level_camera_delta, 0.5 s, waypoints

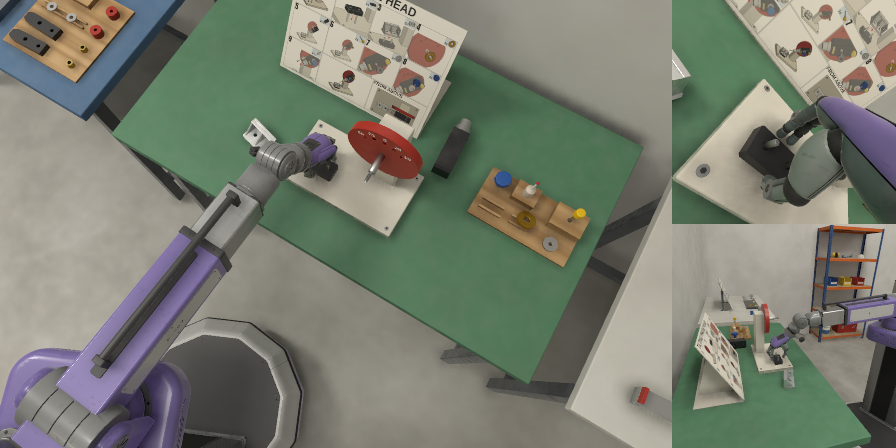R -54 1153 484, 16 98 -11, 52 1 85, 50, tips 15 13 122, 24 78 123, 6 79 123, -8 29 67, -17 30 58. Base. Camera 1201, -1 96 27, 100 1 0

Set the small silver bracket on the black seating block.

R498469501500500500523t500490500i500513499m500513500r499502509l499502513
